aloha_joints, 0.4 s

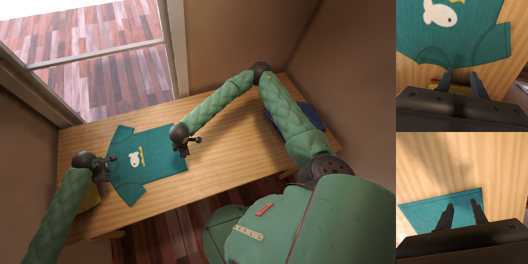R joints 85 38 -94 125 -98 87 25, 588 -50 110, 0 -1 -100, -89 46 0, 40. L joints 83 54 -90 105 84 -85 -66, 769 296 108, 0 0 -100, -89 46 0, 40. Torso joints 656. Base. Camera 284 154 1001, 33 -34 -88, -72 -69 0
[1.453, 0.942, -1.571, 1.826, 1.475, -1.491, -1.158, 0.36, 1.478, 0.662, -1.644, 2.179, -1.712, 1.510, 0.429, 0.36, 0.656, 0.000, 0.000, 0.000]

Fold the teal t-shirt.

[1.398, 0.933, -1.584, 1.802, 1.430, -1.443, -1.173, 0.36, 1.423, 0.639, -1.676, 2.142, -1.783, 1.477, 0.431, 0.36, 0.656, 0.000, 0.000, 0.000]
